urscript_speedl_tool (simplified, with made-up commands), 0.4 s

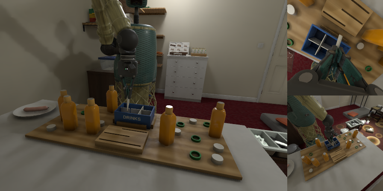R -65 210 641, 0 100 -1, -100 0 -2, 2. Camera 373, 1 32 95, 100 -3 0

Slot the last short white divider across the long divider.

speedl(in_tool([-0.046, -0.014, 0.019, 0.00, -0.01, 0.51]), a=5)
rq_move(255)
